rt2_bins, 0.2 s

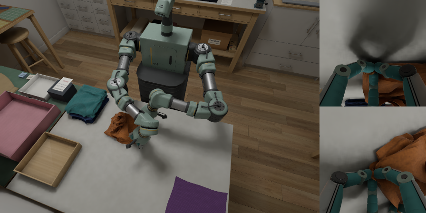R 556 -9 17, -4 -38 -92, -83 -50 25, 2, tips 0 -9 142, 9 5 142, -8 3 142. L 429 -18 17, 10 -37 -92, 82 55 -13, 3, tips 0 11 142, 7 0 141, -10 -4 142. Base. Camera 886 226 863, -56 -17 -81, -29 96 0

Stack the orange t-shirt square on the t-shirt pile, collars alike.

0 128 125 137 133 128 128 221 128 128 128 128 128 128 128 128 128 128 126 138 133 129 128 224 128 128 128 128 128 128 128 128 128 128 128 128
